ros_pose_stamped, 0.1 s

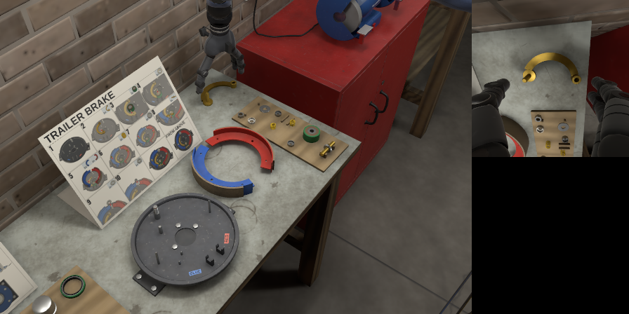R 973 -587 78, 2 4 -100, -49 -87 -4, 151, tips 0 -88 176, 15 86 178, -15 85 178. Base. Camera 519 645 1140, 21 -63 -74, -95 -30 -1
pose: {position: {x: 0.9729, y: -0.5867, z: 0.0779}, orientation: {x: -0.968, y: 0.251, z: -0.007, w: 0.020}}
gripper: {position: 0.1507}
thumb: {thumb_x: 0.0000, thumb_y: -0.0876, thumb_z: 0.1763}
index: {index_x: 0.0152, index_y: 0.0858, index_z: 0.1778}
middle: {middle_x: -0.0152, middle_y: 0.0854, middle_z: 0.1779}
base: {forward: 0.0000, left: 0.0000, turn_left: 0.000}

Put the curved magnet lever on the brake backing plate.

pose: {position: {x: 0.9722, y: -0.5873, z: 0.0731}, orientation: {x: -0.968, y: 0.249, z: -0.007, w: 0.021}}
thumb: {thumb_x: 0.0000, thumb_y: -0.0881, thumb_z: 0.1765}
index: {index_x: 0.0152, index_y: 0.0850, index_z: 0.1784}
middle: {middle_x: -0.0152, middle_y: 0.0849, middle_z: 0.1787}
